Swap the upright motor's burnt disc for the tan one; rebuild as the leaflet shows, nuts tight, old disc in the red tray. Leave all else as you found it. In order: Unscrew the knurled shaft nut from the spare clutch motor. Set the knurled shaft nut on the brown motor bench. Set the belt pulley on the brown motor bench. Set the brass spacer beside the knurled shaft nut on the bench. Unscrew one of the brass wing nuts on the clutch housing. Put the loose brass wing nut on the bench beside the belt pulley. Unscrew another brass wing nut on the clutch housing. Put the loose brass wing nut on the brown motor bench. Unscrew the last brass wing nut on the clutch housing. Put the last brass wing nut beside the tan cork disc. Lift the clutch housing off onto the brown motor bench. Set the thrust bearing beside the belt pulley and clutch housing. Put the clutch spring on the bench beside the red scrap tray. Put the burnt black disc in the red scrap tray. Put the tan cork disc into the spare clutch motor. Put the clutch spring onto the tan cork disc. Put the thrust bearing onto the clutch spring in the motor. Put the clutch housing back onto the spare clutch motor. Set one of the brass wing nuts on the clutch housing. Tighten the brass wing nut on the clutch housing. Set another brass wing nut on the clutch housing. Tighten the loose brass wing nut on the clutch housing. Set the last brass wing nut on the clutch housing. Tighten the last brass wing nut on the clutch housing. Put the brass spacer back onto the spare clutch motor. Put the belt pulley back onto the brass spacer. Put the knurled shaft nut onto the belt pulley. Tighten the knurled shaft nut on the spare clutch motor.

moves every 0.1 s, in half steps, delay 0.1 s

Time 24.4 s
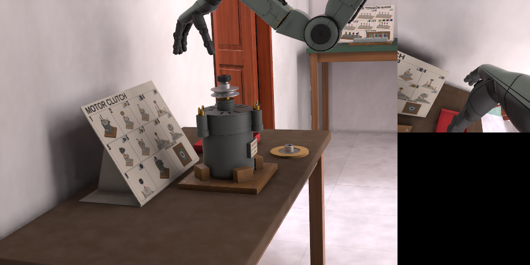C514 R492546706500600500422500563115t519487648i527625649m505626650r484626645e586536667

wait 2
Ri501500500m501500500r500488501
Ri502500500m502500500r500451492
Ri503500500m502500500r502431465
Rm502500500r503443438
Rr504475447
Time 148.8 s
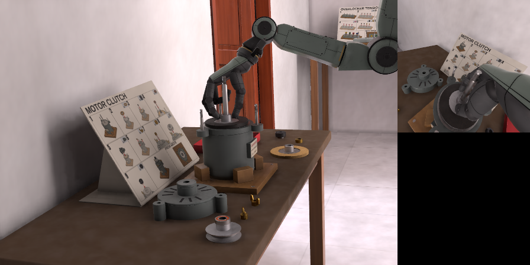C514 R513586647500596471400502507031t519532648i531582650m508581649r487549580e626553651

Rt500504500i500496500m500496500
Rt500499500i500496500m500496500
Ri500496500m500496500
Ri500496500m500501500
Ri500496500
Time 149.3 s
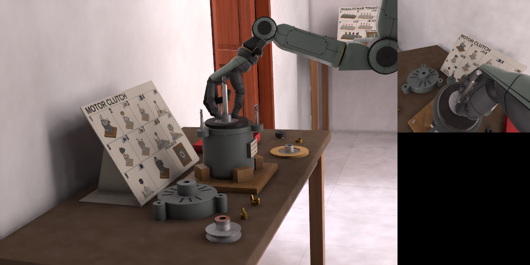C514 R513586647499596471400502507025t519532649i531575650m508577650r487549580e626553651

Ri500496500
Rt500504500i500499500m500498500
Rt501510498i499497499m499494499r500500497
Rt501512497i499496498m499494498r500500496
Rt501512497i499495498
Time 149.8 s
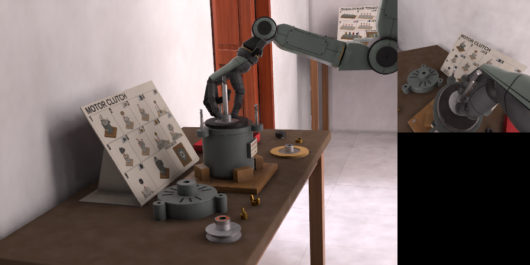C514 R513586647500596471400502507022t520534648i531574650m508576650r487549577e626553651

Rt501514497i499493498m500494498r500500497
R500500502t501516496i499492498m500493498r500500497
Rr500500497
Rt501517495i498490497m500492497r500501497
R500496500r500501497
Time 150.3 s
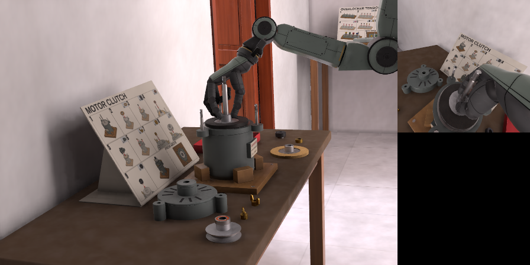C514 R513586647499596471400502507021t520534648i531573650m508576650r487549573e626553651

R500478500
R500456500r500501497
R500434500t502520495i498490497m500490497
R500418500t502522493i498488496m499489496r500501498
R500410500t503524492i498487495m499488495r500501498
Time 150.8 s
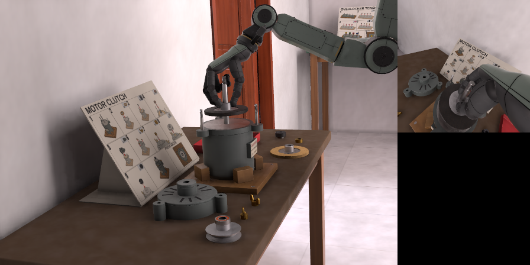C514 R513575647499596471400501507021t519535648i531573650m508576650r487551569e624553652

R500410502
R500410502
R499412504
R502424516498502500500
R501440536498504500500
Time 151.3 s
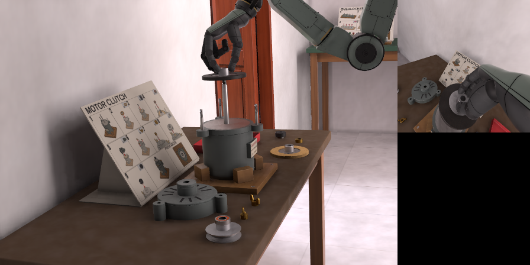C514 R513551648499596471400501508020t519535648i531573650m508575650r486551567e612550654

R502468565500508498500
R505498590500512498500
R506528594500514500500
R505550590500516500500
R506562582500516500500
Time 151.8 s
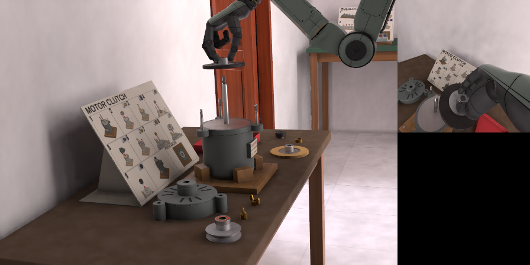C514 R514550669496596471402502518020t519535648i531573650m508575650r486551567e609548660

R504566578500516500500
R504570578502516500500
R504570580502514500500
R504570580502514500500
R504570578502516500500
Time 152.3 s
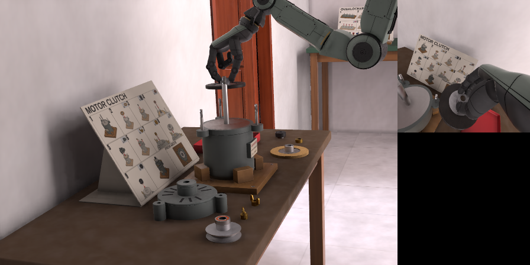C514 R515569691493595471405502532020t519535648i531573650m508575650r486551567e617550663

R505570576502516500500
R504570578502516500500
R504570578502516500500
R504570578504516501500
R504568578504516503500
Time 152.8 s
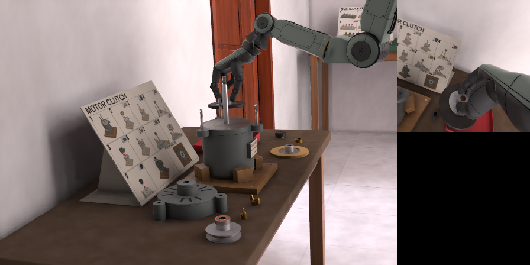C514 R516590715489595472411503546020t519535648i531573650m508575650r486551567e618550667

R505568576502516502500
R504568567502514500500
R502566555502510500500
R501556533504508501500
R500542512
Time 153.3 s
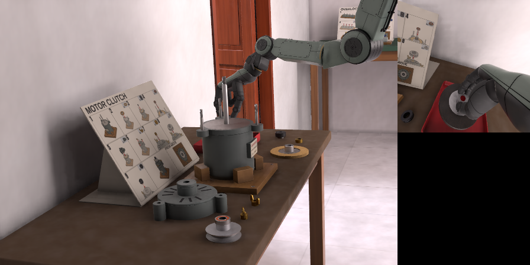C514 R517607731485595473417503555020t519535648i531573650m508575650r486551567e616548673

R500522502
hold
hold
hold
hold
R503516505
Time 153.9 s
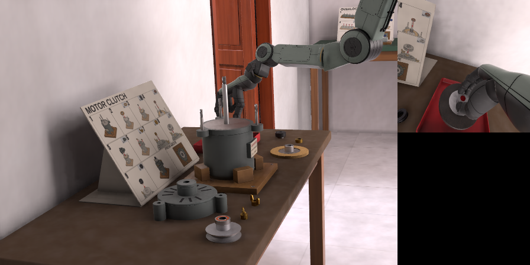C514 R517611731485596475417502556020t519535648i531573650m508575650r486551567e615548673

R505536509
R505548509t502524492i498488496m500487494
R503550507
R502546502
R502534500500500500500t501518495i498491497m500491496
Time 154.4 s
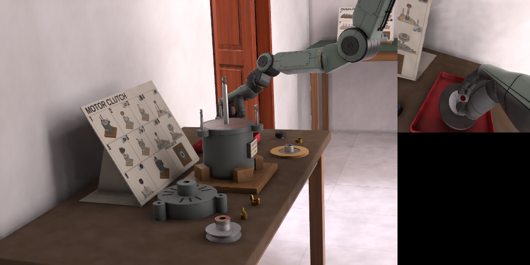C514 R518621733485596475417502556020t519535648i531573650m508575650r486551567e614547676

R502518500t500506499i499497499m500497499
R500504500t500499500i500501500m499500500
hold
Ri500501500m500501500
Rt501500500i500501500
Rt500498500i500503500m501503500
Rt501496500i500507500m500506500r500499504
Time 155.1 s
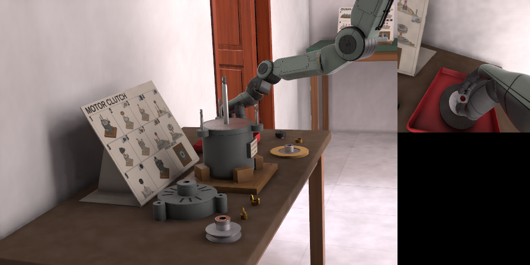C514 R518626733485596475417502556025t519532649i531575650m508577650r486551567e613546677

Rr500498506
Rt501499500m500502500r500499506
Rt500501500r500499507
Rr500499506
Rr500499505
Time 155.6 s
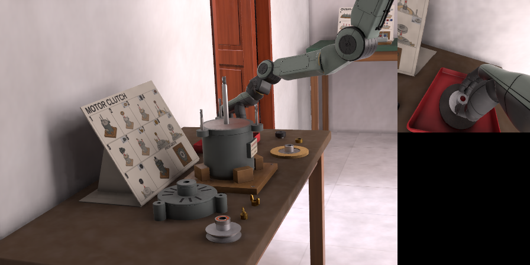C514 R518626733485596475417502556034t519529649i531582650m508582650r487549574e613546677

hold
hold
R500480500
R502460498
R514448490
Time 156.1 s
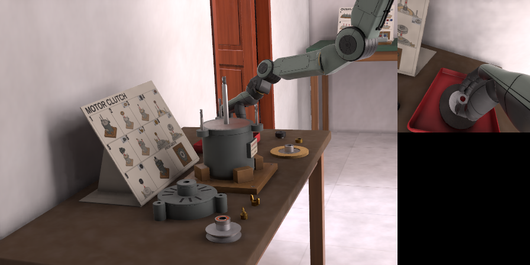C514 R518625733485596475417502556033t519530649i531582650m508582650r487548579e613546676

R531448480
R554464466
R572484452
R581492445498502500500
R583492444
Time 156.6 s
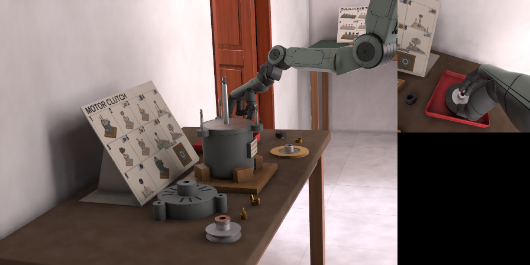C514 R529614726485596476417501556033t519530649i531582650m508582650r487548579e625552665

R583494444
R583494444
R583494444
R583496446498502500500
R572502452
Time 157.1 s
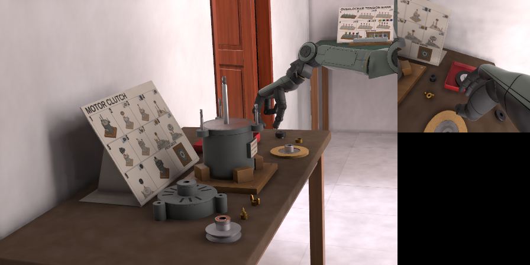C514 R552611711484596476418501557033t519530649i531582650m508582650r487548579e644554645

R556512462
R534526477
R514532490
R504522499
R502508500
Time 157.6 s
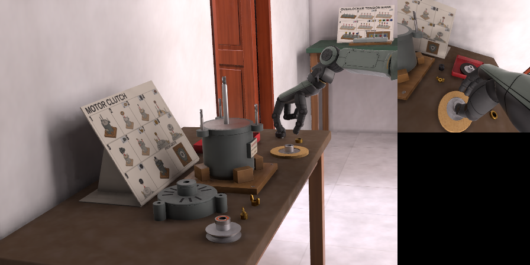C514 R565615702484595475419501558033t519530649i531582650m508582650r487548579e652552633

hold
hold
hold
hold
R500514500
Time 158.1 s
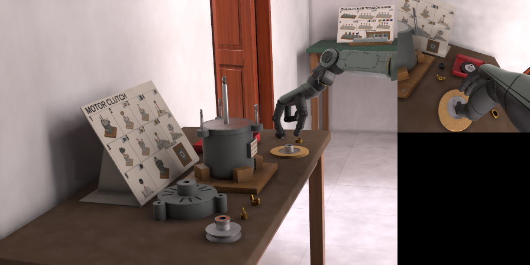C514 R565616702484595475419502558033t519530649i531582650m508582650r487548579e652552634

R500528498
R500538498
R500540500
R500534500
R500526500
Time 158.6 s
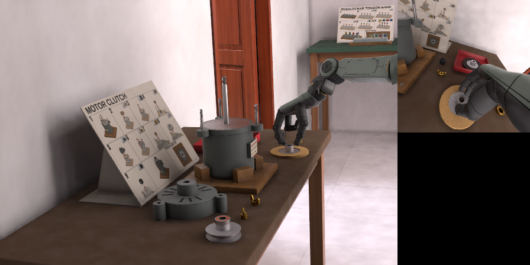C514 R565625701484595475418502558033t519530649i531582650m508582650r487548579e652553634

R500514500
R500504500
hold
Rt500502500i500499500m500498500
Rt500505500i500495500m500495500
hold
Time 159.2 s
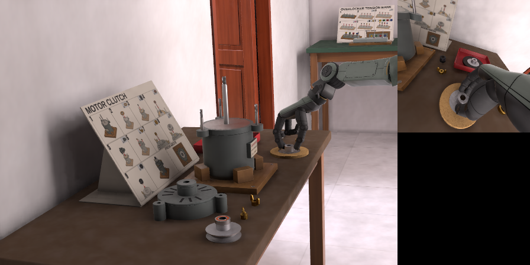C514 R565627702484596475419502558031t519531649i531581650m508581650r487548579e651553635

Rt500504500i500495500m500495500
Rt500504500i500495500m500501500
Rt500499500i500495500m500501500
Rt500505499i499498499m500496499
Rt501514496i498494498m499491497r500500497
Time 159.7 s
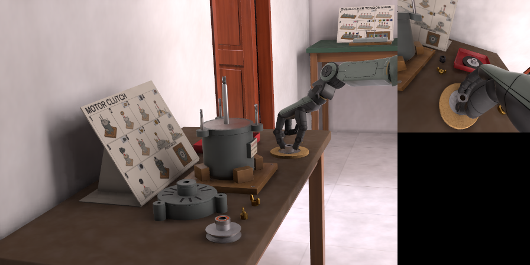C514 R565627702484596475419502558024t519534649i531575650m508578650r487548579e651553635

Rt502519494i498493497m499490496r500500496
Rt502517495m499491497
Rt502519495i499491498m500490497r500500497
Rt502521494i499490497m500489496r500500497
Rt502523492i498489496m500488495r500500497
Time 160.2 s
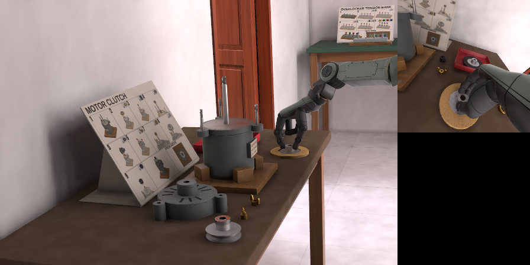C514 R565627702484596475419501558021t519536648i531575650m508577650r487549574e651553635

R500496500t502524492i498488496r500501497
R498478500r500501497
R496456497500498500500r500501497
R488436486500494498500
R476420474500492500500r500501498
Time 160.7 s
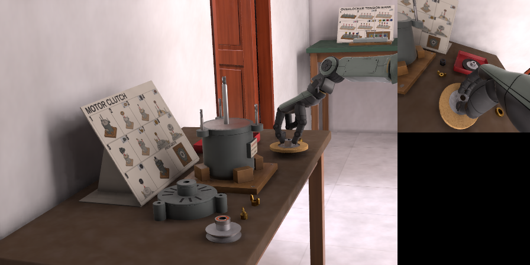C514 R564619700485596475417502556020t519536648i531575650m508577650r487550569e653553634

R463416462500490500500
R456418455498486500500
R453418452498484500500r500501499
R454420455498484500500
R452418454498484502500
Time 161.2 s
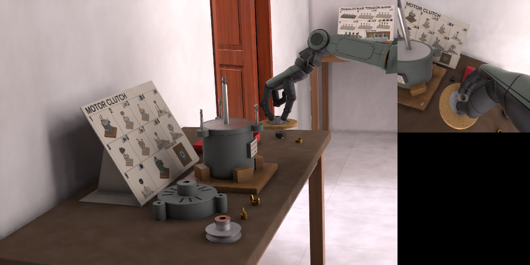C514 R553596688489596474411502546020t519536648i531575650m508577649r487551567e653553639

R453418452498484502500
R455418453498484500500
R455418453498484500500
R453418452498484502500
R453418452498486502500
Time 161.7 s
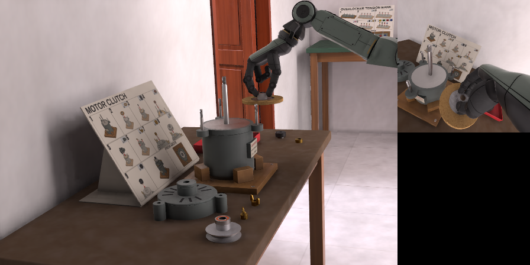C514 R540573675492596472405502533020t519536648i531575650m508577649r487551567e643554648

R452416454498486500500
R452416454500484500500
R452418454500484500500
R451420452498484500500
R446432445498484500500
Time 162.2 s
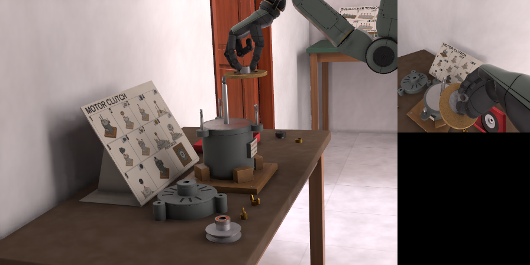C514 R527551662496596472402502519020t519536648i531575650m508577649r487551567e622552655

R441450438498484500500
R441478438498486502500
R450506446498488502500
R469524467
R488530488500498502500
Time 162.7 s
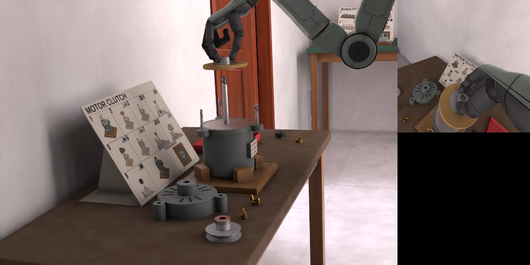C514 R514547648500596471400502508020t519536648i531575650m508577650r487551567e608549655

R498522500
hold
hold
hold
hold
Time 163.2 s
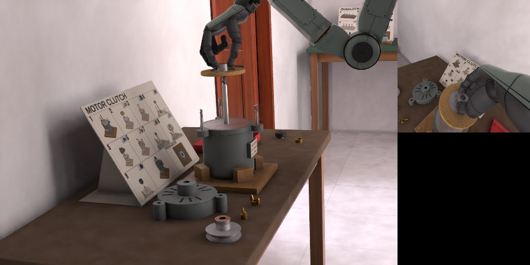C514 R513550647499596471400502507020t519536648i531575650m508577649r487551567e610549654

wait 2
R502502500
R502506500
R502514500
R500520500
R500522500
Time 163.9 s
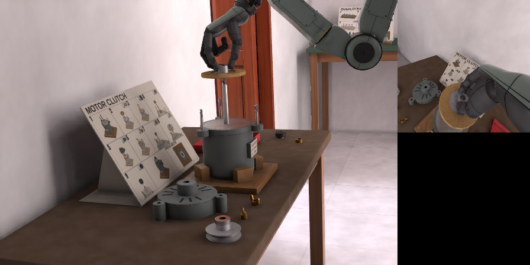C514 R513553647500596471400502507020t519536648i531575650m508577649r487551567e612550654

R500522500
R500528500
R502536500
R500550500
R500562500
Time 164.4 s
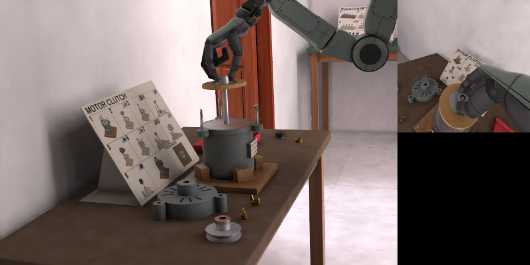C514 R513560647500596471400502507020t519536648i531575650m508577649r487551567e616551653

R500566500
R500566500
R500564500
R500562500
R500550502
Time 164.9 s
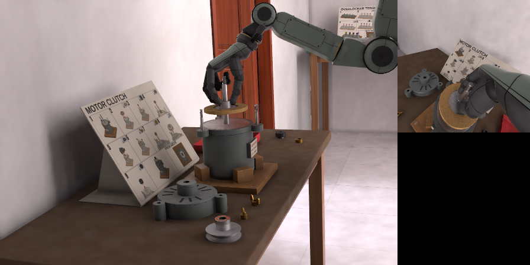C514 R513578647500596471400502507020t519536648i531574650m508577649r487551567e624553652

R500534500t502519494i499491497m499491497
R500516500t501506498i499497499m500497499
Rt500499500i500501500m500501500
hold
R500502500i500501500m500501500
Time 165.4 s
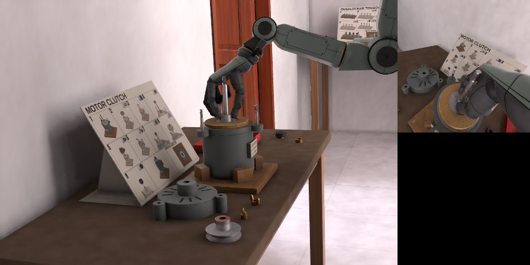C514 R513586647499596471400501507024t519534649i531576650m508578649r487551567e626553651

Rt500500499i500501500m500501500
Rt500498500i500503500m500504500
Rt500496500i500504500m500506500
Rm500506500
Rt500498500m500505501
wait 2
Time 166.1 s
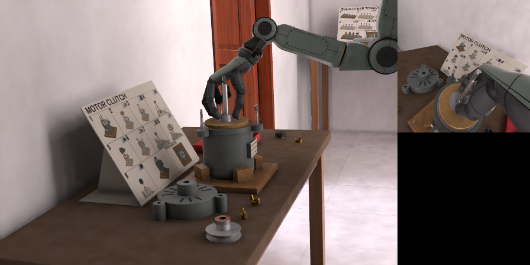C514 R513586647499596471400502507033t519530648i531580650m508583649r487551567e626553651

R500480500
R500456500
R498430500i500501500m500498500r500498504
R500414500r500499506
R500402500i500501500r500499507
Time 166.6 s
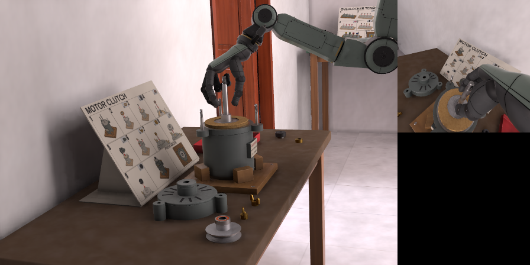C514 R513572647499596471400501508033t519530648i531581650m508583650r487550571e622552652

R500400502m500499500r500499507
R497410504r500499506
R499426508i500501500r500499504
R500460524502498498500
R502494543506498499500t500499500i500502500m500501500
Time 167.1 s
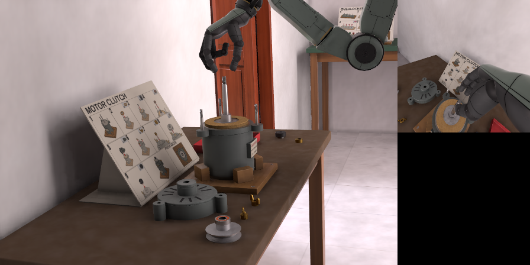C514 R513551650499596472400501507033t519530648i531582650m508582650r487549579e611550655

R501524563506500499500
R501544575508500499500t500498500i499502500m500502500
R502554581510500500500
R502558581512500500500t501498500i500501500m500502500
R501566575512500500500
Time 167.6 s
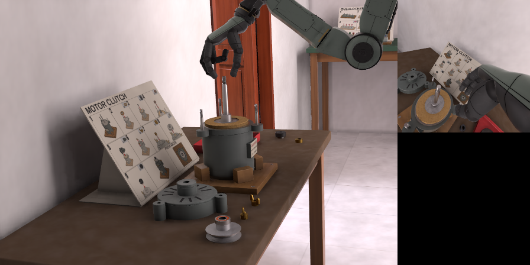C514 R514563670500598480400501507038t519528648i530585650m508585650r487548579e614550659

R502574567512500500500t500499500i500501500
R503582559512502502500
R503588549512502502500
R501594536514500500500
R500598528514500500500
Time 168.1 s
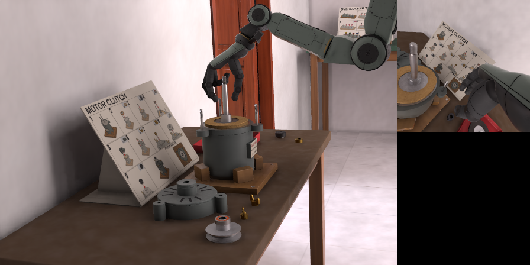C514 R514583685500599489400501507039t519527648i530585650m508585650r487548579e618551659

R501600522512500502500
R501600518512500502500
R502594516510502501500
R500584512508502501500
R501566506
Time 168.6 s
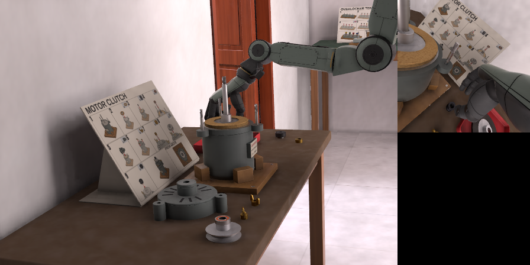C514 R514610691501600498400501507040t519527648i530586650m508585650r487548579e622552658

R500544500504500503500
R500522500
hold
hold
hold
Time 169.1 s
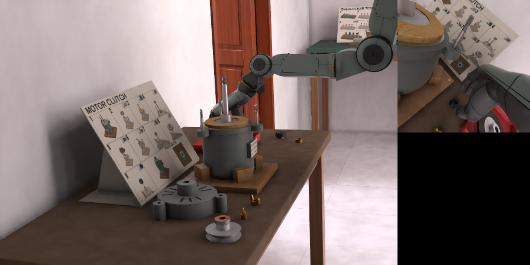C514 R514619692500600500400500507040t519527648i530586650m508585650r487548579e622552658

hold
R498514500
R500528500
R500538500
R500540500
R500536500
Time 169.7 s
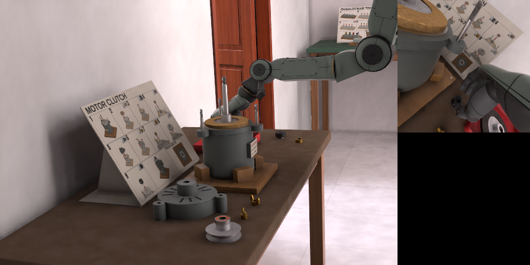C514 R514625692500600500400500507040t519527648i530586650m508585650r487548579e621552659

R500526500
R500512500
R500502500
hold
Rt500501500i500498500m500498500
Rt500505500i500495500m500495500
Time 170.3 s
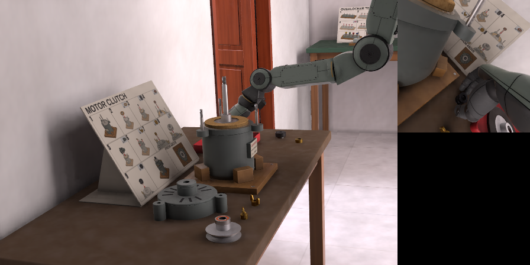C514 R514630692500600500400500507039t519527648i530585650m508585650r487548579e620551659

hold
Ri500495500m500495500
Rt500503500i500495500m500495500
Rt500503500i500495500m500495500
Rt500503500i500495500m500495500
